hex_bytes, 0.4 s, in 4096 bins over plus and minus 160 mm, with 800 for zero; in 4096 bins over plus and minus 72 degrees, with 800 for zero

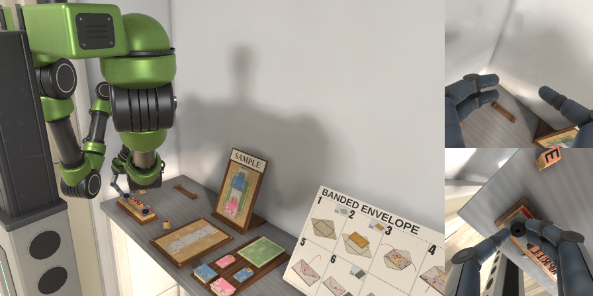R -393 673 1250, 1 100 0, 99 -1 12, 21, tips 0 -20 145, 12 18 146, -12 18 147. L -259 364 1386, 51 56 66, 86 -40 -32, 51, tips 0 34 131, 12 -33 133, -12 -33 133. Base. Camera 727, 0 36 93, 100 0 0

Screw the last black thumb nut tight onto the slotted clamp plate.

8047F680480580C5CAE278007DD80E8007D680A8007C880680080080080080080099B800800800800800800800800800800800800
